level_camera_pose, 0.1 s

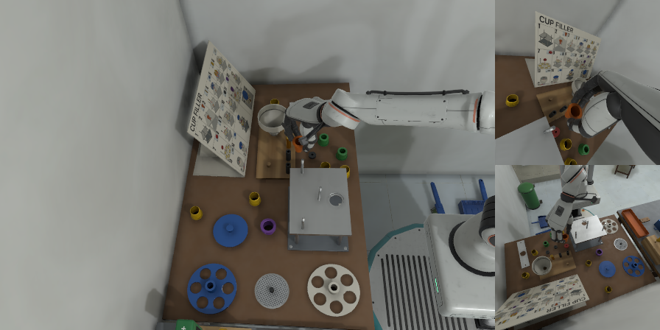R 68 968 704, -3 100 0, -55 -1 84, 37, tips 21 37 177, 34 95 178, 9 96 178, -14 61 80, -31 59 73. Base. Camera 1173, -8 84 54, 100 10 0
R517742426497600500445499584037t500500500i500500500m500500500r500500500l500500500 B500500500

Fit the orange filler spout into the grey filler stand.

R527741418499600500453500588022t501511498i499494498m500495499l501500501
